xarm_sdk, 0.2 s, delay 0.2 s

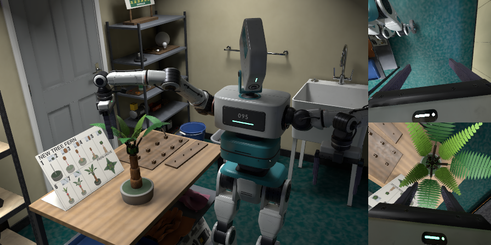R 429 -532 364, -3 5 -100, 87 49 0, 78. L 308 429 288, 0 0 -100, 0 100 0, 128. Base. Camera 1530 530 1069, -78 -47 -41, -50 86 -4
right.set_servo_cartesian([429.3, -531.9, 364.3, -179.9, -3.4, 119.6])
right.set_gripper_position(515)
left.set_servo_cartesian([308.3, 429.1, 287.7, -180.0, 0.0, -179.9])
left.set_gripper_position(850)
base.move(0.0, 0.0, 0.0)

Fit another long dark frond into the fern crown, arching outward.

right.set_servo_cartesian([429.3, -531.9, 359.3, -179.9, -3.3, 119.5])
right.set_gripper_position(582)
